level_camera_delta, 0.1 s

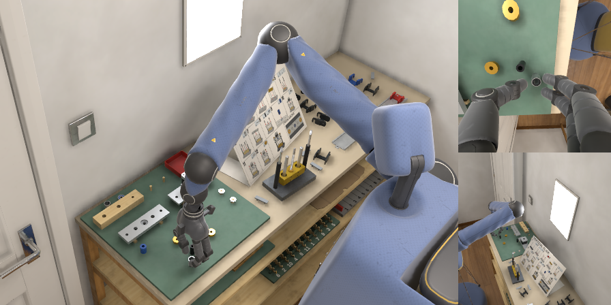R -36 1420 1062, -2 100 -6, 67 -3 -74, 27, tips 0 -25 177, 15 24 178, -15 24 178. Base. Camera 2334, 4 68 73, 100 -6 0

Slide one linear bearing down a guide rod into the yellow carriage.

R500514499t500500500i500500500m500500500 B500500500
